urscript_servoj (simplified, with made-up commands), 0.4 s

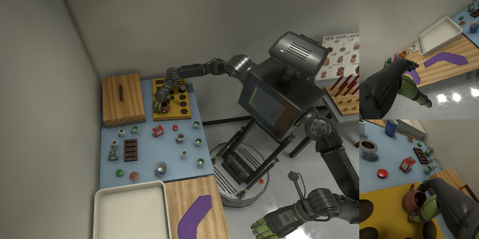R joints -26 40 36 105 64 -66 -27, 332 -491 63, 2 1 -100, 99 16 2, 64, tips 16 5 124, 24 84 125, 6 83 125, -10 43 56, -22 41 51. L joints 47 69 -16 117 78 -91 17, 435 337 344, -1 1 -100, -96 29 1, 96, tips 15 12 123, 21 -106 124, 4 -106 125, -13 -107 122, -28 -104 102. Torso joints 461. Base. Camera 773 257 1236, -33 -43 -84, -80 60 0
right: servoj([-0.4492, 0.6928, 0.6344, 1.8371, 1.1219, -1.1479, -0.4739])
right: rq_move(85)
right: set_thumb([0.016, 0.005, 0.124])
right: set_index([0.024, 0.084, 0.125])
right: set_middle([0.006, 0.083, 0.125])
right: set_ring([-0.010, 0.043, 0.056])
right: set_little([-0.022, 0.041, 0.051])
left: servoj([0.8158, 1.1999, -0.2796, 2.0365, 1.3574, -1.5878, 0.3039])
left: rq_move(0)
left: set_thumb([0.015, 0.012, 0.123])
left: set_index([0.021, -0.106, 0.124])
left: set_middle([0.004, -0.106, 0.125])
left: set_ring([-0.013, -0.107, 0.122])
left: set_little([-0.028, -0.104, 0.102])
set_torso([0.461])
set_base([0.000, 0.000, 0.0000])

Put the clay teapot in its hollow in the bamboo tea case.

right: servoj([-0.4455, 0.6823, 0.6196, 1.8214, 1.1147, -1.1305, -0.4884])
right: rq_move(124)
right: set_thumb([0.017, 0.028, 0.122])
right: set_index([0.023, 0.072, 0.124])
right: set_middle([0.006, 0.073, 0.123])
right: set_ring([-0.011, 0.043, 0.056])
right: set_little([-0.022, 0.042, 0.051])
set_base([0.000, 0.000, 0.0001])
